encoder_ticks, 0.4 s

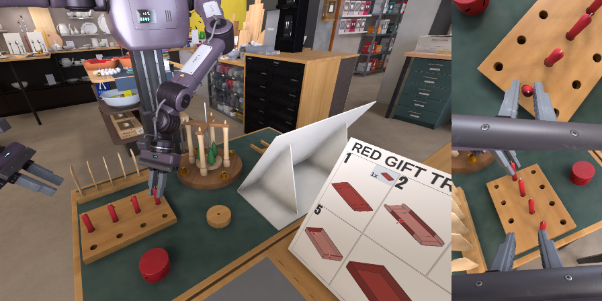R joints 82 77 -124 78 -27 44 -147, 449 -422 157, 23 63 -74, 94 -35 0, 30. L joints 62 -12 -109 49 -33 -14 -90, 499 -203 63, 27 -38 -88, -82 -57 0, 18. Torso joints 888. Base. Camera 1029 -287 483, -73 46 -50, 54 84 -3
2984,2928,641,2931,1739,2546,377,30,2756,1913,802,2600,1668,1889,1029,18,888,0,0,2048

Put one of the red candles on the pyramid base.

2984,2928,641,2931,1739,2546,377,30,2757,1917,803,2608,1667,1885,1031,0,888,0,0,2048
